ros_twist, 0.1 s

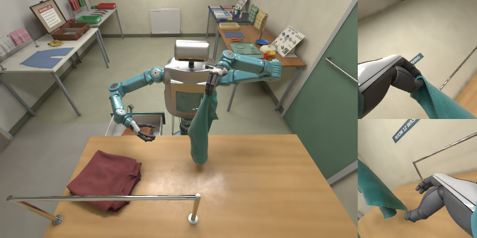R 503 -191 1066, -18 92 -34, 97 22 7, 69, tips 15 5 125, 21 89 125, 4 89 125. L 491 94 1357, 68 -23 -70, -66 22 -72, 0, tips 16 -40 123, 22 -55 125, 5 -54 124. Base. Camera 1086 24 1793, -69 -8 -72, -10 99 -1

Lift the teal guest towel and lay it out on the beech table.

right_twist: {linear: {x: 0.000, y: 0.000, z: 0.000}, angular: {x: 0.00, y: 0.00, z: 0.00}}
right_gripper: {position: 0.070}
right_thumb: {thumb_x: 0.000, thumb_y: 0.000, thumb_z: 0.000}
right_index: {index_x: 0.000, index_y: 0.000, index_z: 0.000}
right_middle: {middle_x: 0.000, middle_y: 0.000, middle_z: 0.000}
left_twist: {linear: {x: 0.000, y: 0.000, z: 0.000}, angular: {x: 0.00, y: 0.00, z: 0.00}}
left_gripper: {position: 0.000}
left_thumb: {thumb_x: 0.000, thumb_y: 0.000, thumb_z: 0.000}
left_index: {index_x: 0.000, index_y: 0.000, index_z: 0.000}
left_middle: {middle_x: 0.000, middle_y: 0.000, middle_z: 0.000}
cmd_vel: {linear: {x: 0.000, y: 0.000}, angular: {z: 0.00}}
